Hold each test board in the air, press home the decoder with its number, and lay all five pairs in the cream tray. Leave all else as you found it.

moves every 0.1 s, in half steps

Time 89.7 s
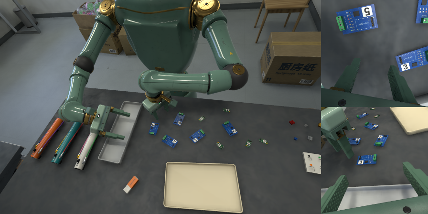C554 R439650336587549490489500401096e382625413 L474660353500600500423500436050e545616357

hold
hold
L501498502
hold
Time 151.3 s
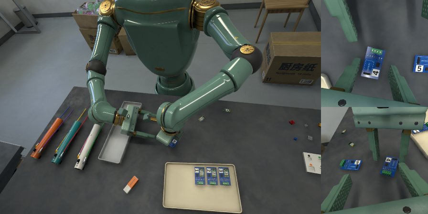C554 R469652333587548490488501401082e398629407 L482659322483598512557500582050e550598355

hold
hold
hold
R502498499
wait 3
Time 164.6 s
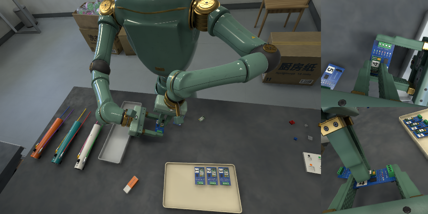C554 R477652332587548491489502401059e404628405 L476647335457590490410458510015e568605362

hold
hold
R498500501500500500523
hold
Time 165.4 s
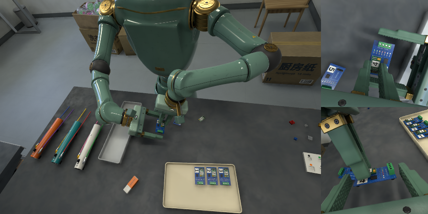C554 R477652332587548491489502401082e404628405 L477646334457590490410458510015e568605363

L516474490499500496500
L525476469497500490500
L532484442497498482500
L541500413497498474500
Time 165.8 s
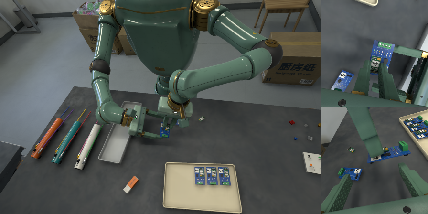C554 R477652332587548491489502401082e404628405 L483642325465593489406466510015e568601362

L548518392496498468500
L552538383495498464500
L552554383495498464500
L547558396494498469500
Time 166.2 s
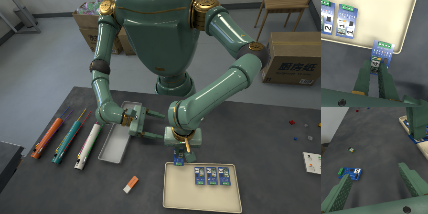C554 R477652332587548491489502401082e404628405 L493650303486598488401487509015e555598357

L538552417493498473500
L525534448495498483500
L512518476497498490500
L506508492
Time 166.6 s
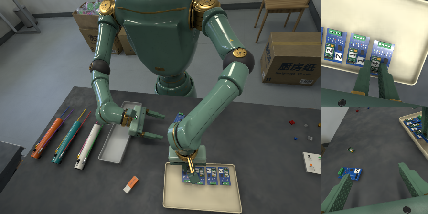C554 R477652332587548491489502401082e404628405 L499658291500599486400501508015e544599354

hold
hold
hold
L500506500
L500514500
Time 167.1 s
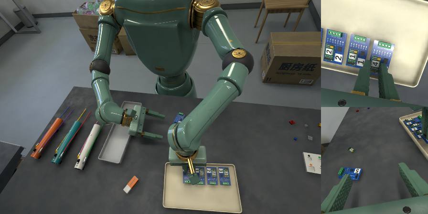C554 R477652332587548491489502401082e404628405 L499659291500599485400502508015e544600354

L500520500
L501520502
L501512502
L501504502500500500510
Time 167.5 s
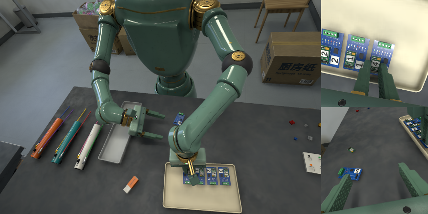C554 R477652332587548491489502401082e404628405 L499662291500599485400501508016e544602354

L500502500500500500506
L500500500
hold
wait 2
R484500502 L501484502
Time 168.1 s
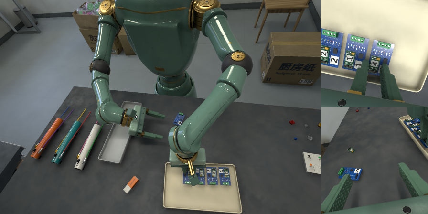C554 R477652332587548491489502401082e404628405 L499662291500599485400501508021e544602354

R470500504 L501470504500502500529
R464498505 L497462521502504499500
R469498506 L495466545504508499500
R481500505 L494478578506514498500
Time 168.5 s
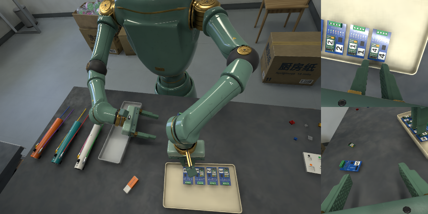C554 R469652333587548491488502401082e399628407 L498655297500599487401502512021e548598355

L493492605508518498500
L490498625510522497500
L490500633512524497500
L490504635512524499500
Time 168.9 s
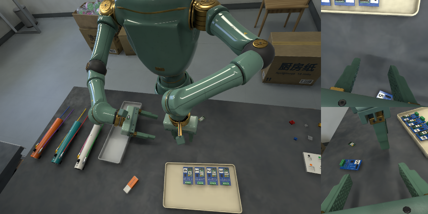C554 R469652333587548491489502401082e399629407 L496655320500600492404502527050e559597358

L489510631512522499500
L491516614512520499500
L493518591510516499500
L497514559506510500500
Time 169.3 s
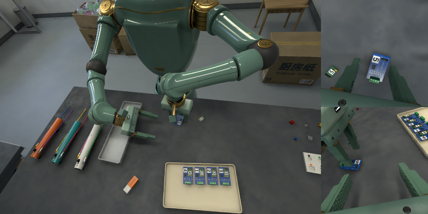C554 R469652333587548491489502401082e399629407 L493659345500600499409500541050e563598360

L498508530
L497504513502502499500
L499500504
L501498502502500499500
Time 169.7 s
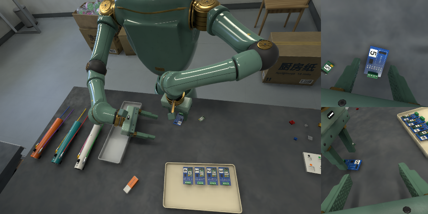C554 R469652333587548491489502401082e399629407 L493660347500600499410500543050e563599360

hold
L500500500
L501510502
L499518502499502502500
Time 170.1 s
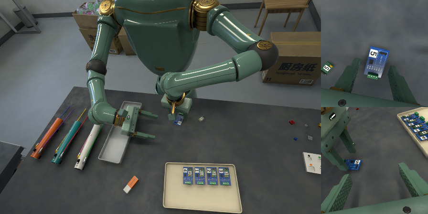C554 R469652333587548491489502401082e399629407 L493661348500600500409500543050e563600360

L499526502499504502500
L501528504
L501518502
L500506500
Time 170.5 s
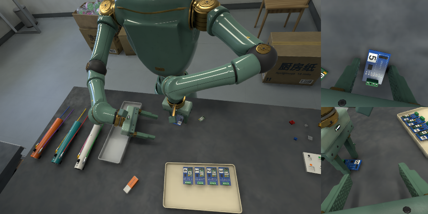C554 R469652333587548491489502401082e399629407 L493666348499600500410499544050e563602360

hold
hold
L501500502500500500460
L501500502500500500460
L501500502500500500466
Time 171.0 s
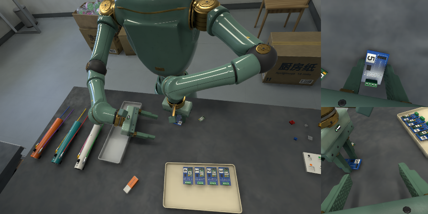C554 R469652333587548491489502401082e399629407 L493666348499600500410499544034e563602360

hold
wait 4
L501484502
L500468500500502500500
L498456499499510502500
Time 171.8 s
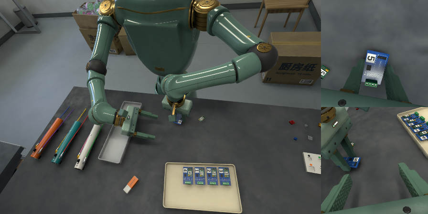C554 R469652333587548491489502401082e399629407 L493663348499600500410499544034e564601360

L495454497499522504500
L490464492500546506500
L486476485500570508500
L481480482497586513500
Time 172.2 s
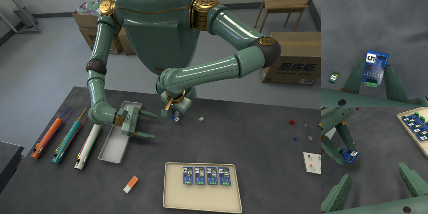C554 R469652333587548491489502401082e399629407 L491655346494600500430496571034e564597360

L478480481494596516500
L478478481492600517500
L480478480490600515500
L480478480486600516500
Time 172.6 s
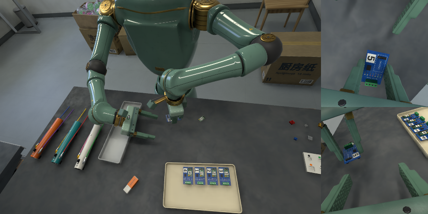C554 R469652333587548491489502401082e399629407 L487651341484599501495498600034e564594360

R502498501 L478478481484600517500
R516498500499500498500 L478478481482598517500
R531498498 L479478483478598518500
R535498499502500499500 L481478482476598517500e498488501
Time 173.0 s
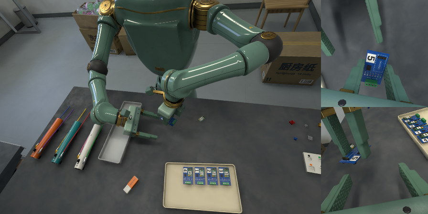C554 R472652333588547491489502401082e401629406 L482646337473596502562516577034e564593360

R529498499502500499500 L480480480474596517500e496488499
R516498500 L479484483472592518500
L479492483472586518500
L480504487475570515500
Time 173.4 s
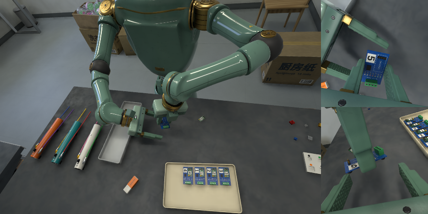C554 R476652332588547492489503401082e404628405 L478643333463593503592536515034e563592360

L480518493482550509500
L483524498489528505500
L488522501
L492514502
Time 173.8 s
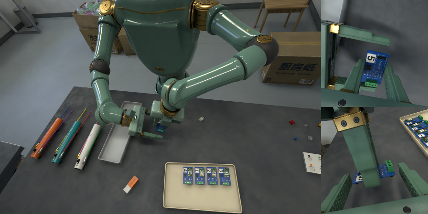C554 R476652332588547491489503401082e404628405 L474647332460592503591540490034e561594359

hold
L501500502
hold
hold
L501498502500502500500
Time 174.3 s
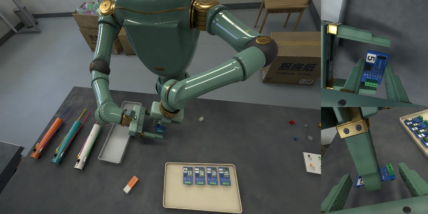C554 R476652332588547491489503401082e404628405 L474648332460592503591540490034e561595359

hold
hold
R502500501
R504500501498500501460
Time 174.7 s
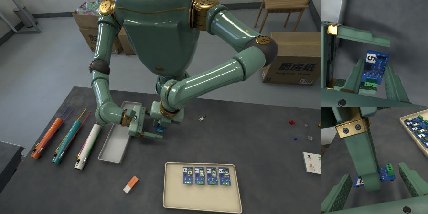C554 R476652332588547491489503401082e404628405 L474648332460592504591540489034e561595359

R504500501498500501460 L500500500
R502498501500500500460
R502498501500500500490
R501498502500500500490 L500498500498500501512
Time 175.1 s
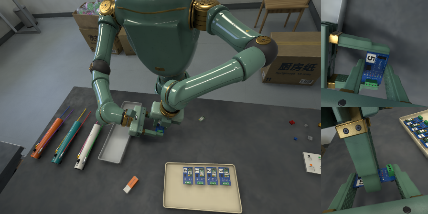C554 R477652332588547491489502401059e404628405 L474648332460592504591540489035e561595359

R501498502500500500490
R501498502
L499500502
hold
hold
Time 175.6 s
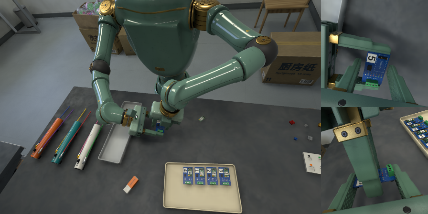C554 R477652332588547491489503401059e404628405 L474648332460592503591540489046e561595359

hold
L508484500502498499500
L516472500502494499482
L526468503505482497500
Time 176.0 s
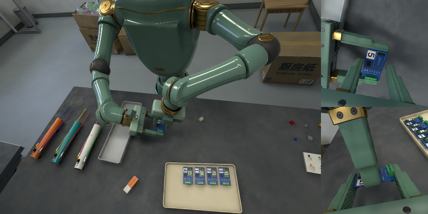C554 R477652332588547491489503401059e404628405 L476645332460592503591540493028e562594360

L536476509512464493500
L549488514520440489500
L557500518524420488500
L561512521526410487500
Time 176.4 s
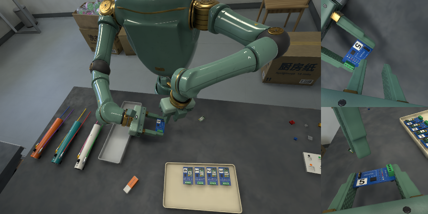C554 R477652332588547491489503401059e404628405 L486643335466594500585531542028e569592363

L564522522525404485500
L564528524523402486500
L564532524522400488500
L566534524520400489500e543508530
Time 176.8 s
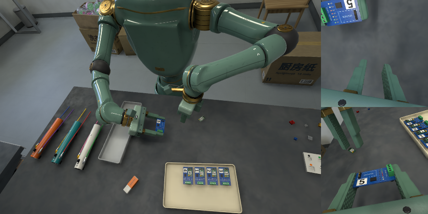C554 R477652332588547491489503401059e404628405 L500650340476597496535512593028e579595369

L566534522518400489500
L564532522514400490500
L562532523510404491500
L553528521509416494500
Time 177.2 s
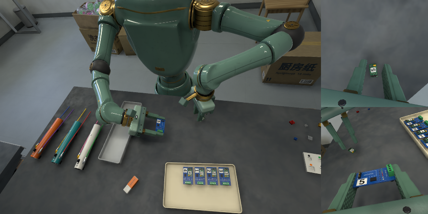C554 R477652332588547491489503401059e404628405 L514657345485599493466502594028e587597376

L542524518505432497500
L525514510503458497500
L514506505501480498500
L504502501
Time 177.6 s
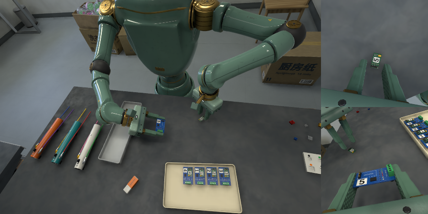C554 R477652332588547491489503401059e404628405 L519660347489599492441500581028e590599379

hold
hold
L501508502
L501518502499502502500
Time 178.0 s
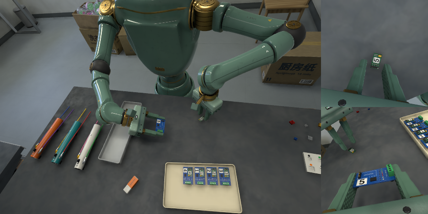C554 R477652332588547491489502401059e404628405 L519661347488599492442500581028e590599379

L499524502497504503500
L499526502
L501518502
hold
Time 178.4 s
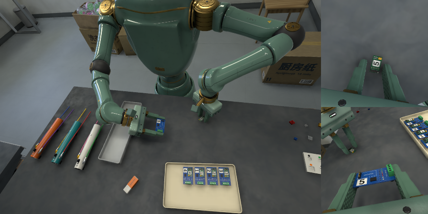C554 R477652332588547491489502401059e404628405 L518665347487599490443501582028e591600380

hold
L501504502498500501472
hold
L502504499500500500500
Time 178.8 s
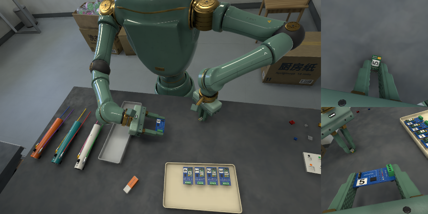C554 R477652333588547491489502401059e404628405 L518665347487599490443501582015e591600380

hold
R500500500
hold
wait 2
L500488500
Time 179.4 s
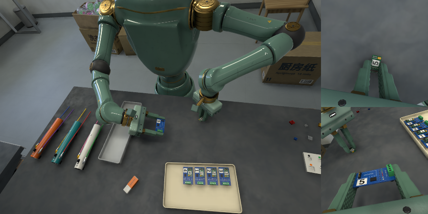C554 R477652333588547491489502401059e404628405 L519665347487599491443500582015e591600380

L498470499
L486450495501492504500
L471438493503480510500
L440432483507462517500e474480472
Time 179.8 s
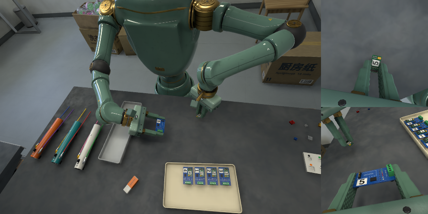C554 R477652332588547491489502401059e404628405 L514654346483598490435496576015e590598379

L408432473513444526500
L383438465519430534500
L375452465522424537500
L385476471523432533500
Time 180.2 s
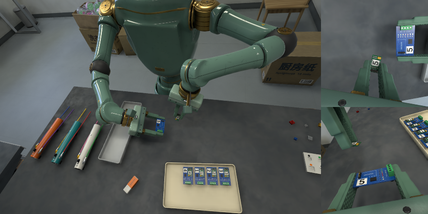C554 R477652332588547491489502401059e404629405 L490642338464593491411469532015e578597368

L405498478520448528500
L436512486513466519500
L465518495505484509500
L485512500501494504500
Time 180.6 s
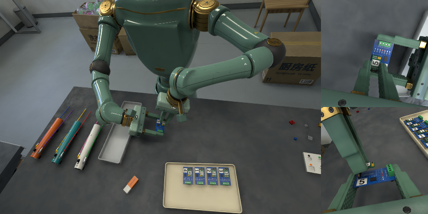C554 R477652332588547491489502401059e404629405 L478645335456589491410457510015e570601363

L496506501
hold
hold
L499502502
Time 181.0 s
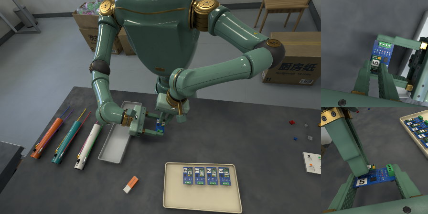C554 R477652332588547491489503401059e404629405 L478645335455589491411456510015e570602363

L497504503
L497506503498500499500
L499506502
L498506501
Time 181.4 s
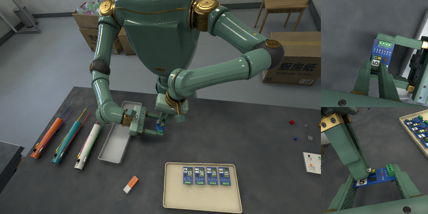C554 R477652332588547491488502401059e404629405 L477647335456589490410457510015e569602363

L498506501
hold
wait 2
L498506501
L496510501
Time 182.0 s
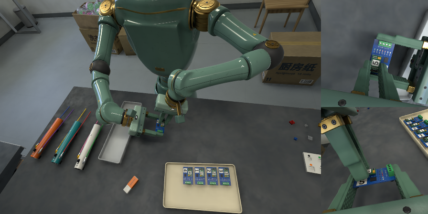C554 R477653332587548491488502401059e404629405 L477647335456589490410457510015e569602363

L492516502
L490522503
L490522503
L492522502
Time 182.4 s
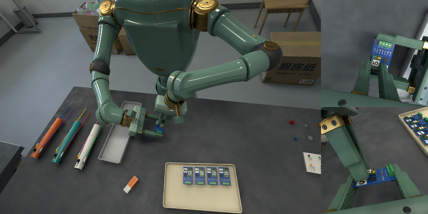C554 R476654332587549491488501401059e403629405 L476649335456589490410457510015e568603362

hold
hold
L499510502
L502502501
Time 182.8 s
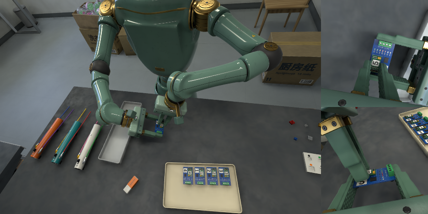C554 R476654332587549491488501401059e403629406 L476649335455589490411456510015e568603362

L504494501
L506488500
L504490501
hold
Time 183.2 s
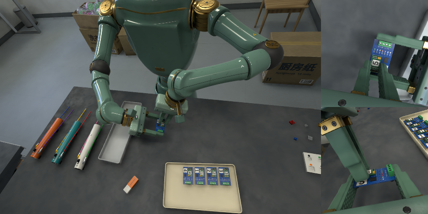C554 R477652332588548491488502401059e404629405 L477647335456589490410457510015e569602363

hold
R499500502499500498523 L502498499
hold
hold
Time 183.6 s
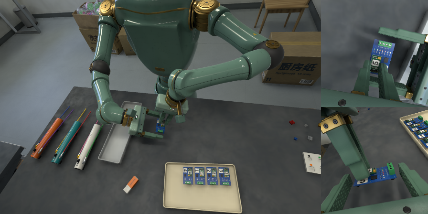C554 R477652333588547491488502401082e404629405 L477647335456589490410457510015e569602363

hold
R498500501 L500496500
R484500502 L506486498
R468498504 L514474490499500498500
R444498509 L518474466499498490500
